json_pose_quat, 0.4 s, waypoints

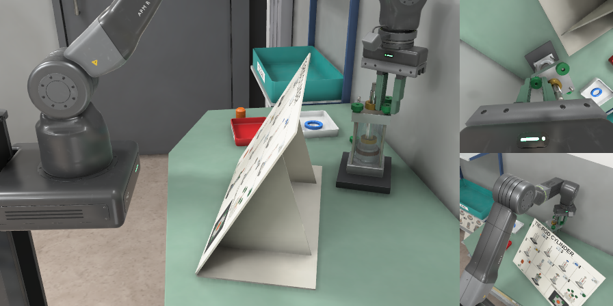R 702 -29 178, 0 0 -100, -73 68 0, 21. Base. Camera 373 -956 531, 1 90 -44, 100 -2 -2
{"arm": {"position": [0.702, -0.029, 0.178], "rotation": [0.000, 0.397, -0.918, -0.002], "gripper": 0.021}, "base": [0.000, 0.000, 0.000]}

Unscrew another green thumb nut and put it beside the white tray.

{"arm": {"position": [0.702, -0.029, 0.180], "rotation": [0.000, 0.781, -0.625, -0.002], "gripper": 0.000}}
